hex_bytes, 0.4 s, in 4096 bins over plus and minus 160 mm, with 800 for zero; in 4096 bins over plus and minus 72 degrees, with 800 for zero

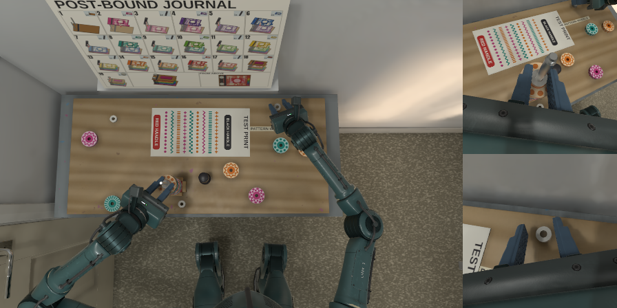R 164 1137 315, -25 70 67, 94 1 35, 37. L -175 942 39, 40 69 60, 83 0 -55, 22. Base. Camera 1185, 1 99 13, 100 -1 0

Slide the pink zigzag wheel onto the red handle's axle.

800800800800800800A8F7F37FC7D2800800800A73800800800
